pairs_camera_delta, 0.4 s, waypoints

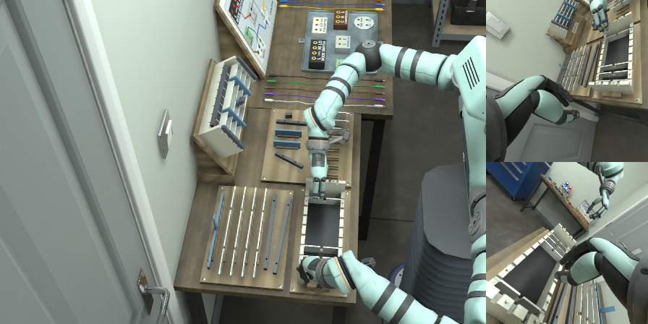R 209 82 1762, 3 79 62, -14 61 -78, 14, tips 13 26 105, 18 53 105, 3 52 106. L 167 278 1499, 6 64 77, 67 54 -51, 18, tips 13 -24 105, 18 -54 105, 4 -55 105. Base. Camera 1523, -6 -64 -76

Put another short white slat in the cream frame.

R: position x=+22 y=-111 z=+92 rotation rx=+0.3 ry=+0.0 rz=-0.2 thumb thumb_x=+0 thumb_y=+0 thumb_z=+0 index index_x=+0 index_y=+0 index_z=+0 middle middle_x=+0 middle_y=+0 middle_z=+0 | L: position x=+0 y=+0 z=+0 grip=+1 thumb thumb_x=+0 thumb_y=+0 thumb_z=+0 index index_x=+0 index_y=+0 index_z=+0 middle middle_x=+0 middle_y=+0 middle_z=+0 | base forward=+0 left=+0 turn_left=+0.0
